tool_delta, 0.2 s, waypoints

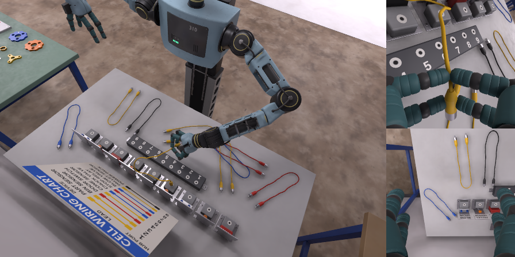R -388 509 772, 0 100 0, 85 0 -52, 112, tips 19 -66 131, 19 66 131, -19 66 131, -19 -66 131. L -40 828 433, -75 65 13, -34 -55 76, 0, tips 19 6 108, 19 -8 107, -19 -12 107, -19 13 107. Base. Camera 930, 5 84 54, 100 -6 0

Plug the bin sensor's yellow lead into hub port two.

R500499500500500500500 L548483473512557508500t500491493i500514488m500515489r500486489 B500500500
